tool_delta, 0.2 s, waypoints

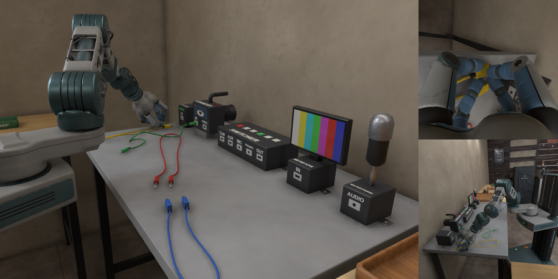R -210 364 1377, 48 74 47, 87 -47 -14, 15, tips 0 -24 156, 10 0 151, 0 10 151, -24 0 156. Base. Camera 391, 0 31 95, 100 0 0

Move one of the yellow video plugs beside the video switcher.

R508508483500500500486t500510496i497500498m500497498r516500493 B500500500
